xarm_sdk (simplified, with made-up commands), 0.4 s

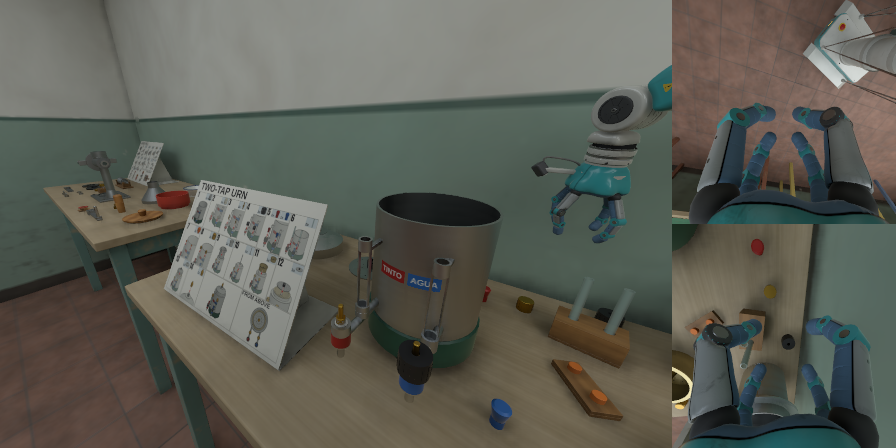R 313 -697 212, 7 -8 -99, -38 -92 5, 67, tips 0 -40 123, 40 0 123, 0 40 123, -40 0 123. L 354 354 332, 0 -1 -100, -10 -100 1, 30, tips 0 22 123, 22 0 123, 0 -22 123, -22 0 123. Base. Camera 156 -47 395, 80 -48 -35, -51 -86 0
right.set_servo_cartesian([312.7, -696.5, 211.6, 177.1, -5.5, -22.0])
right.set_gripper_position(448)
right.move_thumb(0.0, -39.8, 122.8)
right.move_index(39.8, 0.0, 123.1)
right.move_middle(0.0, 40.1, 123.2)
right.move_ring(-39.7, 0.0, 123.1)
left.set_servo_cartesian([353.9, 354.2, 331.6, 179.6, 0.2, -5.7])
left.set_gripper_position(202)
left.move_thumb(0.0, 21.7, 123.2)
left.move_index(21.6, 0.0, 123.1)
left.move_middle(0.0, -21.7, 122.7)
left.move_ring(-21.8, 0.0, 122.7)
base.move(0.0, 0.0, 0.0)

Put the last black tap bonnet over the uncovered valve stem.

right.set_servo_cartesian([249.0, -745.5, 130.3, 176.6, -6.3, -22.7])
right.set_gripper_position(450)
right.move_thumb(0.0, -39.9, 122.8)
right.move_index(40.0, 0.0, 123.0)
right.move_middle(0.0, 40.3, 123.2)
right.move_ring(-40.7, 0.0, 123.1)
left.set_servo_cartesian([354.0, 354.2, 331.6, 179.6, 0.2, -5.7])
left.set_gripper_position(205)
left.move_thumb(0.0, 22.2, 122.7)
left.move_index(21.7, 0.0, 123.1)
left.move_ring(-21.7, 0.0, 122.8)
base.move(0.1, 0.0, 0.0)
